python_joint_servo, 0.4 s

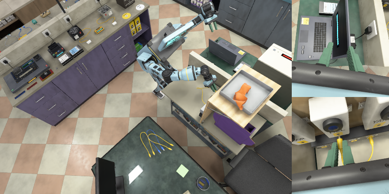R joints 147 14 -91 54 75 -76 47, 772 -136 272, 65 -5 -76, -9 -100 -1, 12. L joints 157 66 -58 112 102 -105 35, 440 325 404, 64 -19 -74, -29 -96 -1, 34. Torso joints 253. Base. Camera 990 -953 1677, -40 25 -88, 73 67 -14
right.servo_j([2.565, 0.239, -1.589, 0.947, 1.309, -1.332, 0.824])
right.gripper.move(0.012)
left.servo_j([2.736, 1.149, -1.009, 1.950, 1.785, -1.826, 0.615])
left.gripper.move(0.034)
torso.move(0.253)
base.move(0.000, 0.000, 0.000)

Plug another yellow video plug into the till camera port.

right.servo_j([2.566, 0.232, -1.587, 0.935, 1.311, -1.333, 0.818])
right.gripper.move(0.000)
